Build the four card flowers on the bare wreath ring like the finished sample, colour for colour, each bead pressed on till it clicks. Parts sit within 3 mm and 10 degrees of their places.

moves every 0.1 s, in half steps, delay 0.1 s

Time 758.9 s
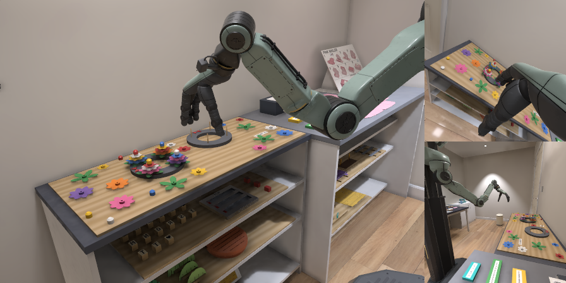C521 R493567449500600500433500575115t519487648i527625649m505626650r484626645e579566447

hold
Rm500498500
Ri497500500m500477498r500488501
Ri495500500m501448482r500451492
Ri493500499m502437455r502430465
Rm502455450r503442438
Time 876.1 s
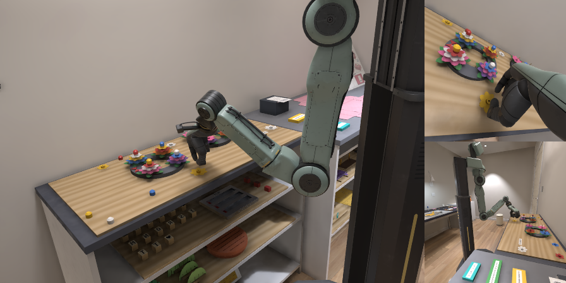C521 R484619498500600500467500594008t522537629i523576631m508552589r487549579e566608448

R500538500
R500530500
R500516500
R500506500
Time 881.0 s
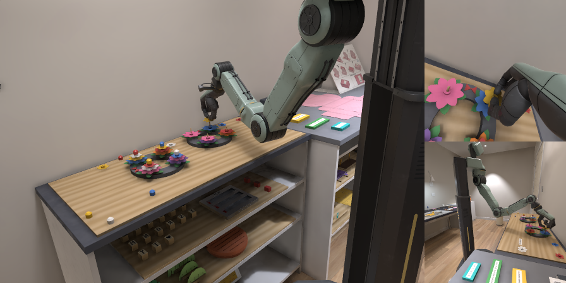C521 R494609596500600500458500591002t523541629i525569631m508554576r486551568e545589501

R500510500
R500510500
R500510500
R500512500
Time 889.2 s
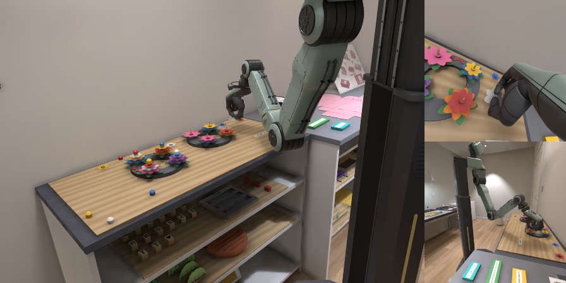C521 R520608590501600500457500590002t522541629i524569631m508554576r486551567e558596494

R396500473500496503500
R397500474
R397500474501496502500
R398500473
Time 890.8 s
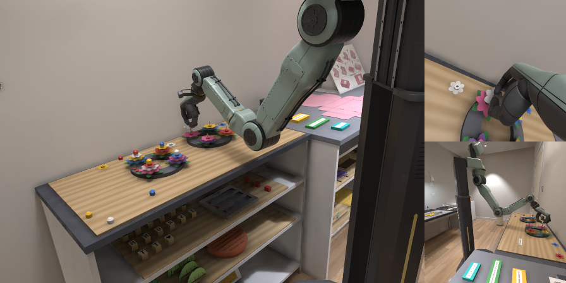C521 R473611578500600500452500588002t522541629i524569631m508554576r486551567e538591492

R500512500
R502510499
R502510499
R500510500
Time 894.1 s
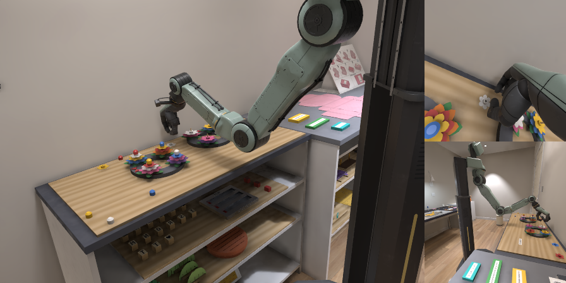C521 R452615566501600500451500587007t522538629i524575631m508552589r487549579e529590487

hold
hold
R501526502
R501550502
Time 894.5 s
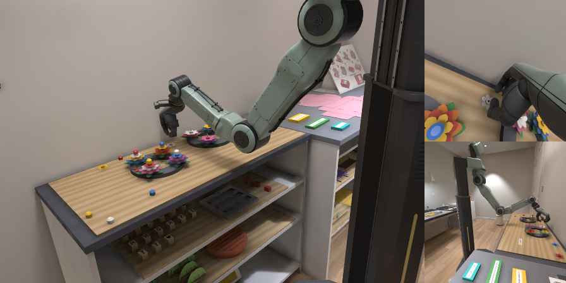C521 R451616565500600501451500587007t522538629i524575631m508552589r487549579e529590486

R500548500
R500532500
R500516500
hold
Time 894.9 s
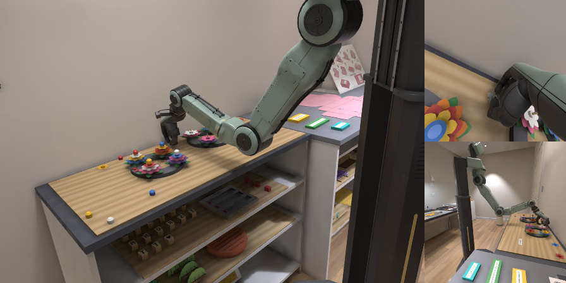C521 R452626565500600500451500587007t522538629i524575631m508552589r487549579e531592485

hold
Rt500501500i500498500
Rt500504500i500495500
Rt500504500i501495500
Rt500504500i500496500
Rt500503500i500498500
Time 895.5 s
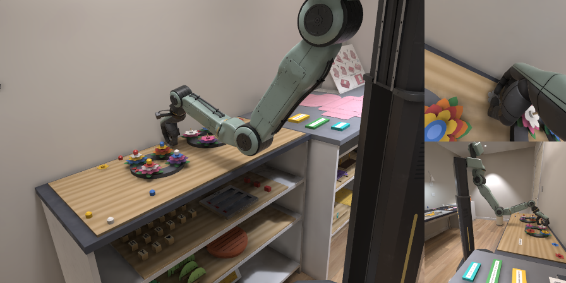C521 R452626566500600500451500587002t522541629i524571631m508552589r487549579e531592485

Rt500499499i500498499
Rt501501498i501496498m500500498r500500498
Rt501504497i501494497m500500496r500500496
hold
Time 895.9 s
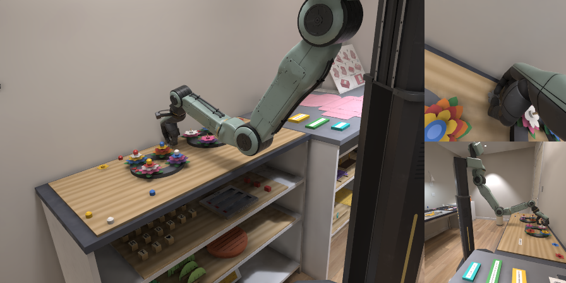C521 R452626566500600500451500587002t522540629i524569631m508553588r487549578e531592485

Rt501506498i501495498m500500496r500500497
Rm500500496r500500497
Rm500500496r500500497
Rm500500496r500501497
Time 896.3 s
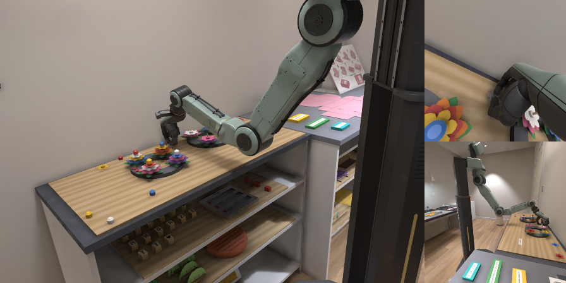C521 R452626566500600500451500587002t522540629i525569631m508553582r487549574e531592485

R500498500t501506497m500500496r500501497
R500486500
R504468502500498500500m500501497r500501497
R515446511500494500500
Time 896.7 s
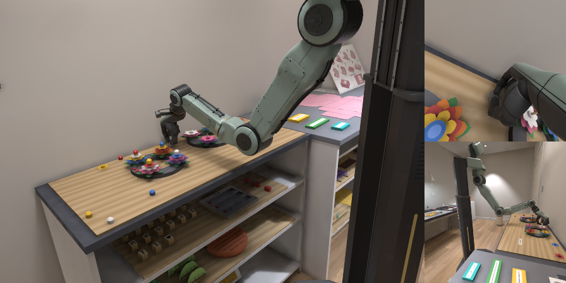C521 R452624566500600500451500587002t522540629i525569631m508553578r487550570e531592485

R530430523500490500500
R551434538500488500500r500501499
R569452550497488500500
R578468555497488500500
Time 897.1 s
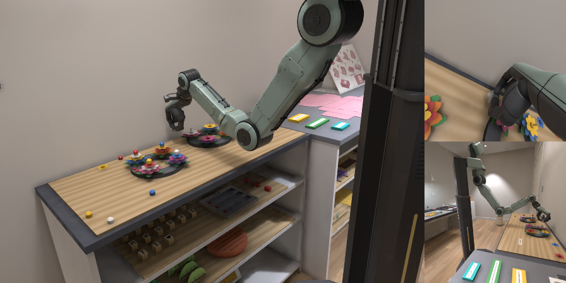C521 R458611570500600501445499584002t522540629i525569631m508554576r487551568e532590490

R580480559500488500500
R581492560500488500500
R581498560500486500500
R580502559500488500500
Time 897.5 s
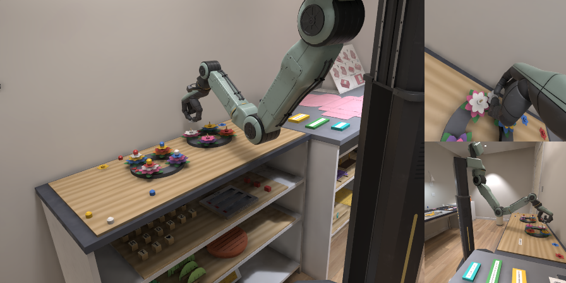C521 R476607583500600500438500578002t522541629i525569631m508554576r487552568e539588498

R575506555500490500500
R559512542500492500500
R537516525
R518510512502498499500
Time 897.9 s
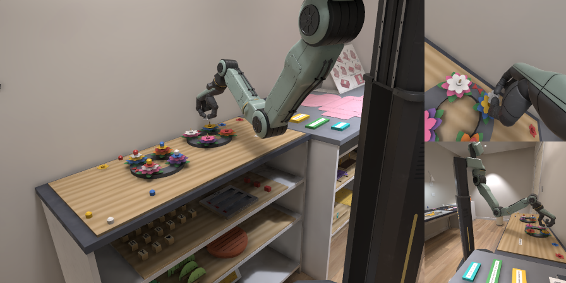C521 R491608595499600500431500573002t522541629i525569631m508554576r487552568e547587505

hold
hold
hold
R500502500500502500500
R500506500
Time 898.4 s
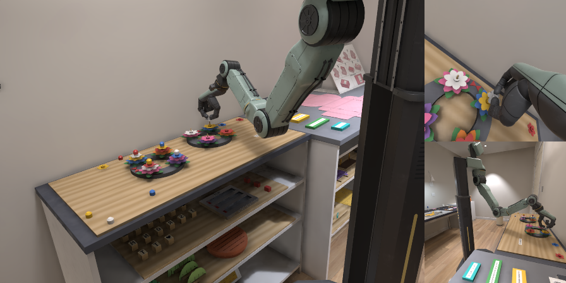C521 R494609596500600500430500572002t522541629i525569631m508554576r487552568e548587505

R500510500500502500500
R500510500
R499510498
R499508498
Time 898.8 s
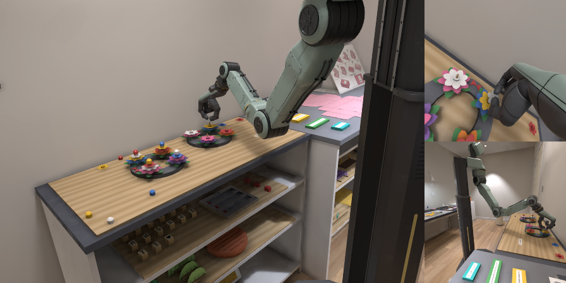C521 R494611597500600500431500573002t522541629i525569631m508554576r487552568e548587504

R500508500
R500508500
R500510500
R500508500
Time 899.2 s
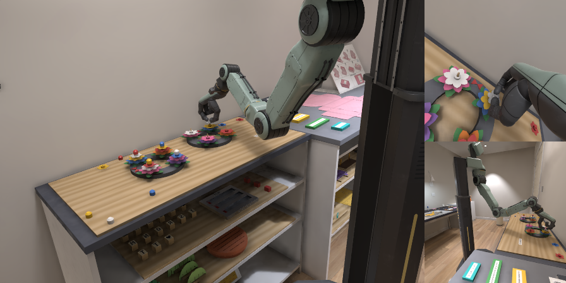C521 R494613596500600500431500573002t522541629i525569631m508554576r487552568e548588504

R500508500
R500508500
R502506499t501503499i500497499
Rt500499500i500499500
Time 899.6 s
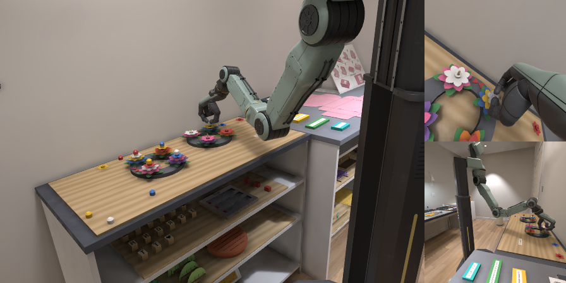C521 R494615597500600500431500573002t522541629i525569631m508554576r487552568e549588503

R500500500i500501500
Rt500499500
Rt500498500i500502500
Rt500496500i499506500m500499505r500498505
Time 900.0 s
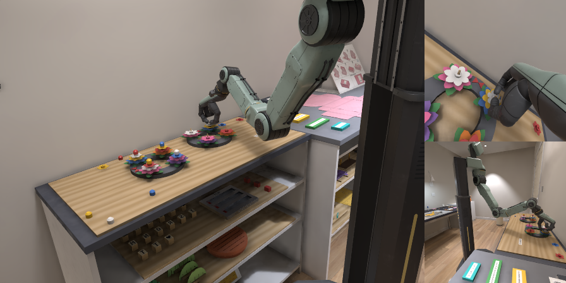C521 R494615597500600500431500573003t522540629i524569631m508554576r487552568e549588503

Rt500498500m500500507r500499506
Rm500500507r500499506
Ri500501500m500500507r500499506
Rm500499506r500498505
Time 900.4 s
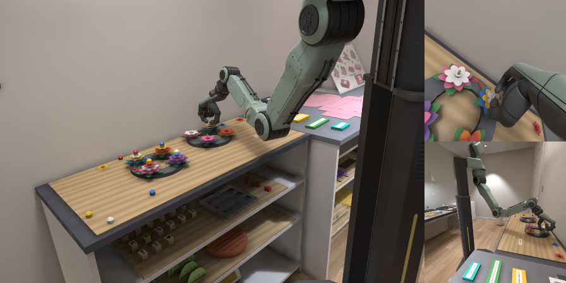C521 R494615597500600500431500573008t522537629i524575631m508553583r487550574e549588503

Rr500499504
hold
hold
R503484505500504500500m500500501
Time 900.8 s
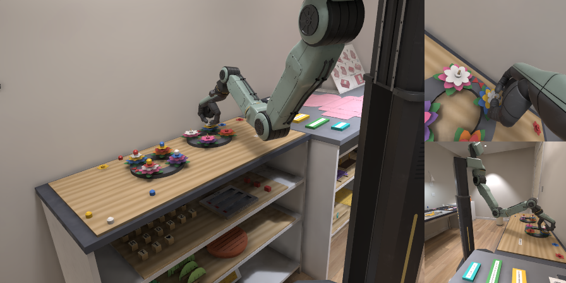C521 R494615597500600500431500573008t522537629i524576631m508552589r487549579e549588503

R508470514500510500500
R517476527500522500500
R522490538500532500500
R524498542500534500500
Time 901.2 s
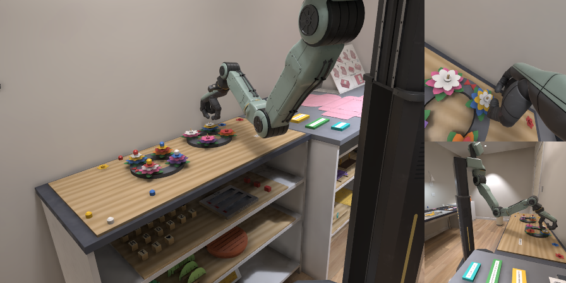C521 R496611601500600500441500581008t522537629i524576631m508552590r487549579e548587505

R523498540500534500500
R522498538500536500500
R521500537502536499500
R520500535502534499500
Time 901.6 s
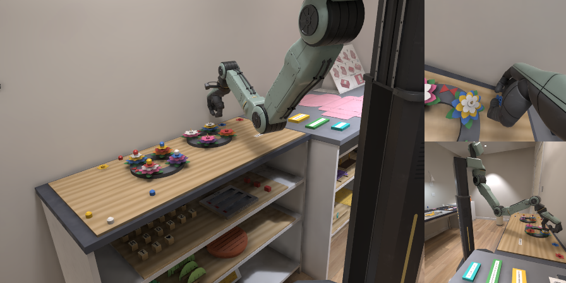C521 R501611610499600499465500594008t522537629i524576631m508552590r487549579e547584508

R520500535502534499500
R522504538502534499500
R522510538502534499500
R517522532500532500500
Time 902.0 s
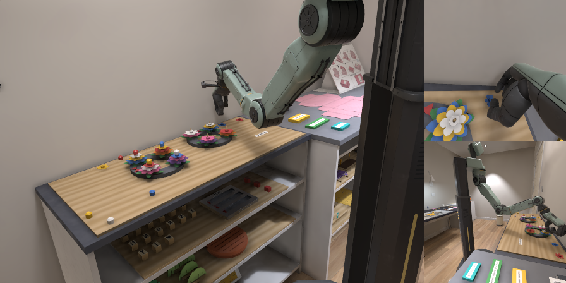C521 R506612618500600500490500600008t522537629i524576631m508552590r487549579e545580512

R510526522502528499500
R507520510502516499500
R501506502502506499500
R500498500
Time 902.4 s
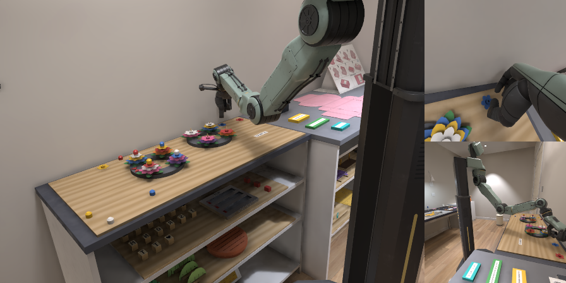C521 R508616622500600500507500600008t522537629i524576631m508552590r487549579e543577514

hold
R500502500
R500516500
R499530498
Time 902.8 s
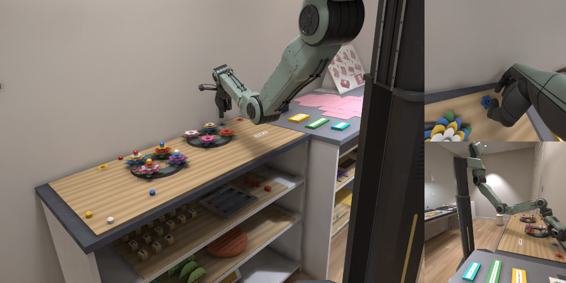C521 R508617622500600500507500600008t522537629i524576631m508552590r487549579e543577514

R499538498
R500540500
R500530500
R500516500
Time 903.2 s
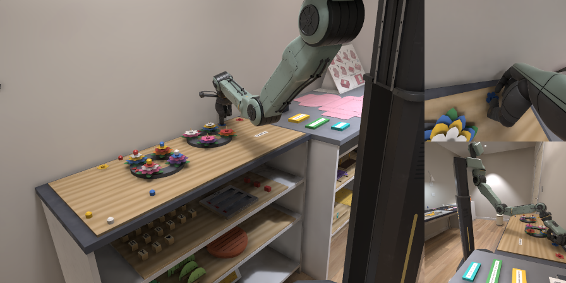C521 R508625622500600500507500600008t522537629i524576631m508552590r487549579e544578513

R500506500
hold
hold
Rt500501500i500498500
Rt500504500i500494500
